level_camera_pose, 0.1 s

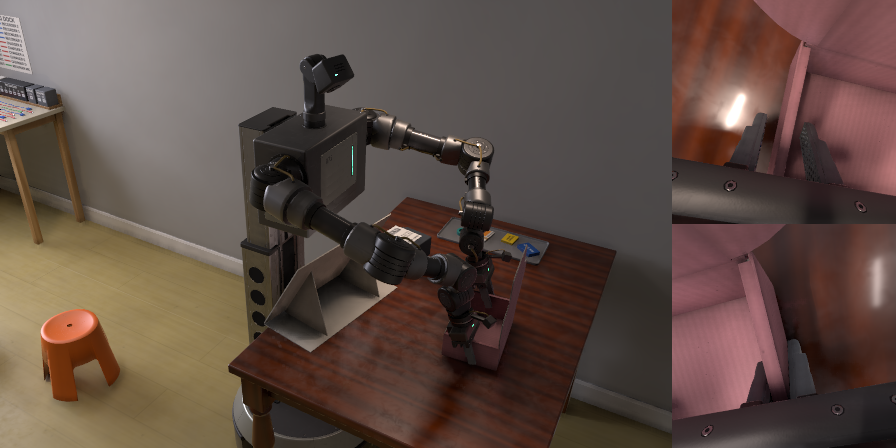R 387 1164 1295, 30 94 -15, -44 0 -90, 10. L 476 1124 1508, 34 92 -16, -42 0 -91, 36. Base. Camera 1184, 0 50 87, 100 -1 0
R597791574530594485456500410010 L619781627534592484458500409036 B500500500

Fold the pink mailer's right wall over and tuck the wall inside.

R597793574531594485456500410010 L617773628534591475447497415036
